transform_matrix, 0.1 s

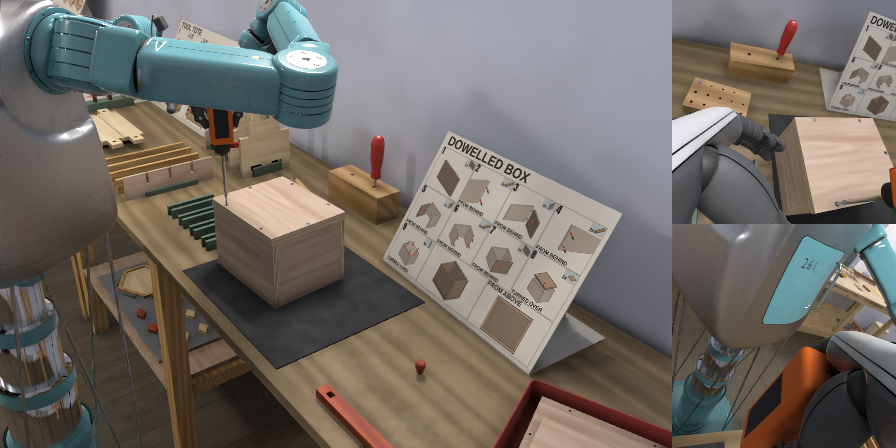R 289 -274 323, -18 -2 -98, -38 92 5, 33, tips -1 21 122, 22 67 124, 5 72 127. L 372 -163 287, -62 -58 -52, -78 37 51, 96, tips 16 13 123, 21 -104 125, 4 -106 126. Base. Camera -672 -934 739, 80 35 -48, 41 -91 1
right matrix: -0.908 -0.379 -0.178 0.289 -0.382 0.924 -0.016 -0.274 0.171 0.053 -0.984 0.323; gripper: 0.033; thumb: -0.001 0.021 0.122; index: 0.022 0.067 0.124; middle: 0.005 0.072 0.127
left matrix: 0.107 -0.776 -0.621 0.372 -0.726 0.366 -0.582 -0.163 0.679 0.513 -0.524 0.287; gripper: 0.096; thumb: 0.016 0.013 0.123; index: 0.021 -0.104 0.125; middle: 0.004 -0.106 0.126
base: 0.000 0.000 0.000

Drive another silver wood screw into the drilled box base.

right matrix: -0.909 -0.378 -0.177 0.289 -0.381 0.924 -0.017 -0.274 0.170 0.052 -0.984 0.313; gripper: 0.018; thumb: 0.011 0.056 0.111; index: 0.021 0.052 0.118; middle: 0.004 0.053 0.121
left matrix: 0.107 -0.776 -0.621 0.372 -0.726 0.366 -0.583 -0.163 0.680 0.513 -0.524 0.287; thumb: 0.015 0.013 0.123; index: 0.021 -0.106 0.125; middle: 0.004 -0.107 0.126
